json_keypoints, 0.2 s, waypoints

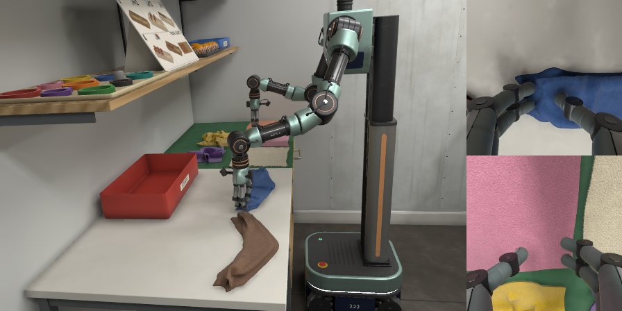R 482 -234 107, 0 0 -100, -1 100 0, 40, tips 0 -29 146, 12 28 147, -12 28 147. L 444 533 19, -2 -8 -100, -29 -95 8, 23, tips 0 21 145, 12 -19 146, -12 -19 146. Base. Camera 234 1766 630, 18 -93 -32, -98 -17 -7
{"right": {"points": [482.5, -233.6, 227.2, 482.7, -263.4, 107.1, 482.2, -203.8, 107.2], "thumb": [0.0, -28.8, 145.6], "index": [11.5, 27.7, 146.7], "middle": [-11.5, 28.1, 146.5]}, "left": {"points": [446.8, 542.5, 138.4, 437.6, 512.4, 20.6, 450.3, 553.9, 17.0], "thumb": [0.0, 21.3, 145.4], "index": [11.5, -19.2, 146.2], "middle": [-11.5, -19.4, 146.3]}, "base": [0.0, 0.0, 0.000]}

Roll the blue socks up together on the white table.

{"right": {"points": [482.7, -233.3, 227.1, 482.9, -262.9, 107.1, 482.4, -203.5, 107.2], "thumb": [0.0, -28.9, 145.6], "index": [11.5, 27.6, 146.4], "middle": [-11.5, 27.5, 146.2]}, "left": {"points": [446.0, 540.6, 136.0, 437.7, 514.4, 17.9, 447.8, 547.4, 15.0], "thumb": [0.0, 16.2, 145.3], "index": [11.5, -15.2, 146.2], "middle": [-11.5, -15.3, 146.2]}, "base": [0.0, -0.1, 0.000]}
